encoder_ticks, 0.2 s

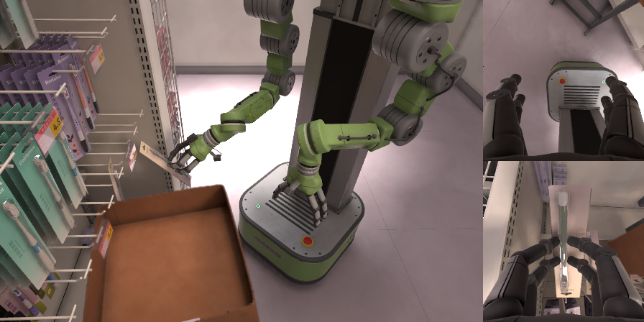R joints -10 -33 10 118 117 74 127, 412 -291 575, 61 -50 -62, 63 78 -1, 10, tips 19 -12 146, 18 13 146, -18 13 146, -18 -13 146. L joints -21 -57 61 102 129 135 -120, 277 123 591, 0 0 -100, 0 -100 0, 126, tips 18 74 147, 18 -74 147, -18 -74 147, -18 74 147. Torso joints 462. Camera 841 398 1320, -54 -49 -68, -68 73 2
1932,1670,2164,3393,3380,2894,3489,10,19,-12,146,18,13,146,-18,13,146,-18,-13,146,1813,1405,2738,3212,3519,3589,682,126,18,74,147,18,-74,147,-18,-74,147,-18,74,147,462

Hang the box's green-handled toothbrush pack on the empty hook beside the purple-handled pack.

1934,1677,2150,3376,3356,2849,3532,0,19,-4,143,18,2,141,-18,0,141,-18,0,141,1813,1405,2738,3212,3519,3590,682,126,18,74,147,18,-74,147,-18,-74,147,-18,74,147,462
